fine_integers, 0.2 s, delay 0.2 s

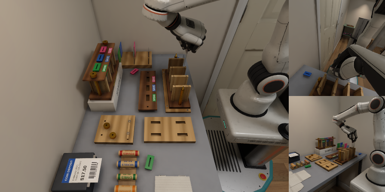R 392 -130 224, -4 -41 -91, -100 -6 7, 0, tips 22 57 176, 34 77 178, 10 75 178, -14 59 81, -30 55 76. Base. Camera 516 563 620, 8 -67 -73, -100 -9 -3
39194,-12954,22405,20372,-18867,3680,0,2226,5666,17646,3383,7665,17773,1011,7537,17800,-1384,5905,8110,-2958,5503,7587,0,0,0

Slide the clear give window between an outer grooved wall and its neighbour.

40191,-16599,22947,20519,-18636,3639,0,2439,8176,16637,3109,6645,17351,795,6300,17197,-1464,5893,8057,-2843,5492,7642,-7,0,0
